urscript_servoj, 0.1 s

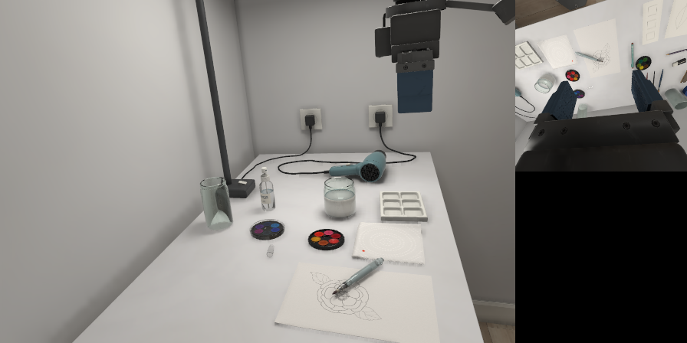R joints -36 4 105 2 71 38, 319 176 357, -2 3 -100, 5 100 3, 85. Camera 346 717 457, 34 -88 -34, -94 -32 -12
servoj([-0.6214, 0.0669, 1.8305, 0.0350, 1.2401, 0.6580])
rq_move(24)

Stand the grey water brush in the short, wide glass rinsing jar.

servoj([-0.5290, 0.0943, 1.8750, 0.1491, 1.1569, 0.7103])
rq_move(132)
